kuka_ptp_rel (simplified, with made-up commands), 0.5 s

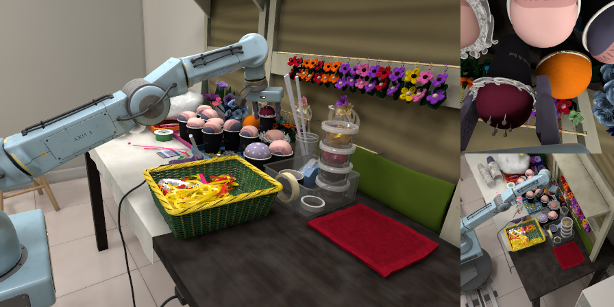R joints 3 61 3 14 -32 109 -71, 788 -16 129, 27 8 -96, -56 82 -9, 56. Torso joints 269. Camera 208 -717 335, 53 77 -35, 83 -55 5

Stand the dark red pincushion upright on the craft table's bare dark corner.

PTP_REL {A1 0.29, A2 -1.99, A3 1.19, A4 5.12, A5 1.05, A6 -4.34, A7 2.16}
GRIP(55.4)
SET_torso({t1 18.7})
